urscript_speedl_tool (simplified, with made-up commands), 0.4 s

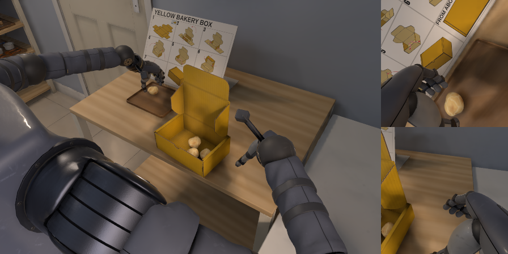R 136 590 555, -39 85 36, 69 2 72, 84, tips 14 -2 124, 21 96 125, 4 96 125, -12 97 122, -27 97 106. L -190 676 1036, -12 97 20, -78 3 -63, 57, tips 15 -11 124, 21 -83 125, 4 -83 125, -12 -84 122, -27 -86 110. Base. Camera 1500, -3 66 75, 100 5 0

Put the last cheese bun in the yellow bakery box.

right: speedl(in_tool([0.000, 0.000, 0.000, 0.00, 0.00, 0.00]), a=5)
right: rq_move(33)
right: set_thumb([0.000, 0.000, 0.000])
right: set_index([0.000, 0.000, 0.000])
right: set_middle([0.000, 0.000, 0.000])
right: set_ring([0.000, 0.000, 0.000])
right: set_little([0.000, 0.000, 0.000])
left: speedl(in_tool([0.010, 0.001, 0.051, 0.00, 0.00, 0.00]), a=5)
left: rq_move(103)
left: set_thumb([0.000, 0.000, 0.000])
left: set_index([0.000, 0.000, 0.000])
left: set_middle([0.000, 0.000, 0.000])
left: set_ring([0.000, 0.000, 0.000])
left: set_little([0.000, 0.000, 0.000])
set_base([0.000, 0.000, 0.000])
